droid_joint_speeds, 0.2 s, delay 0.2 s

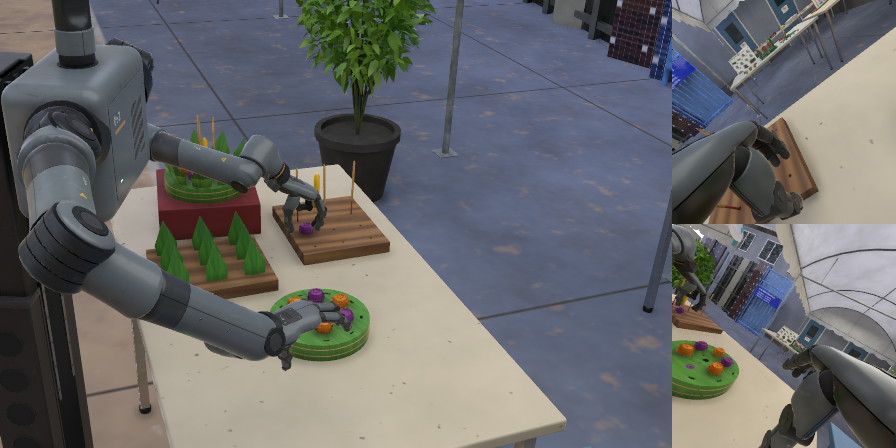R joints 50 85 -89 109 -125 -18 -156, 470 -165 173, 29 41 -87, 66 57 49, 96, tips 17 -13 122, 29 106 123, 6 107 125, -18 107 121. L joints -26 44 -10 122 4 -60 57, 414 386 109, 0 0 -100, -90 -44 0, 48, tips 17 -15 124, 26 -79 125, 6 -79 125, -13 -41 67. Torso joints 768. Base. Camera 547 -1357 1038, -3 88 -47, 100 5 3

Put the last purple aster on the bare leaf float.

[0.00, 0.00, 0.00, 0.00, 0.00, 0.00, 0.00, 0.00, 0.000, 0.000, 0.000, 0.000, 0.000, 0.000, 0.000, 0.000, 0.000, 0.000, 0.000, 0.000, 0.04, 0.10, 0.26, -0.28, 0.26, 0.04, 0.03, 0.50, 0.000, 0.000, 0.000, 0.000, 0.000, 0.000, 0.000, 0.000, 0.000, 0.000, 0.000, 0.000, 0.000, 0.000, 0.000, 0.00]
